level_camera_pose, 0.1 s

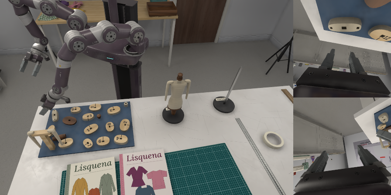R -755 787 949, -33 58 -75, 92 1 -39, 94. L -607 881 716, -66 74 -9, 13 0 -99, 46. Base. Camera 975, 1 73 68, 100 -1 0
R311697487467558425592501461094 L348720429434574491513500401046 B500500500

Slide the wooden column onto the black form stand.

R311697487468558425592501461094 L355721421434575490516501401046
